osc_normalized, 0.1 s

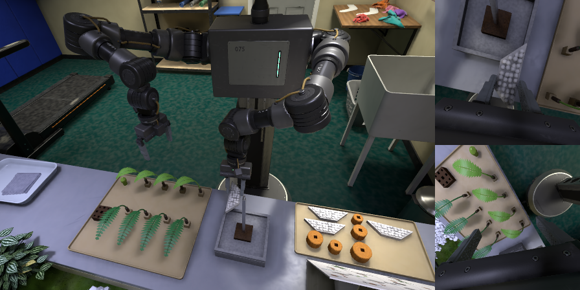R 397 -340 271, 0 0 -100, -92 40 -1, 110. L 438 -53 106, 30 -2 -95, -5 -100 0, 44. Base. Camera 993 24 845, -73 -17 -66, -17 98 -7

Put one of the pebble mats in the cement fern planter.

[0.000, 0.000, 0.000, 0.000, 0.000, 0.000, -1.00, 0.126, -0.008, 0.002, -0.005, -0.001, -0.006, 0.38, 0.000, 0.000, 0.000]
